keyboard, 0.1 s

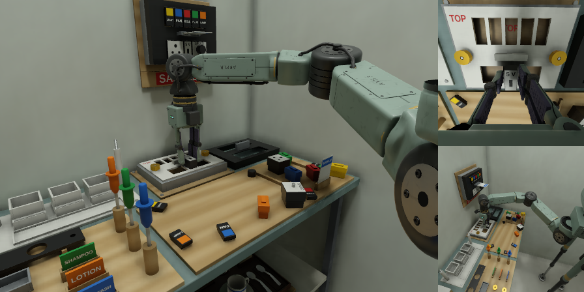R -93 274 715, 0 100 0, 77 0 63, 29. Base. Camera 343, 0 32 95, 100 1 0

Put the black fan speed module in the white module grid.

> d1 r7 s1
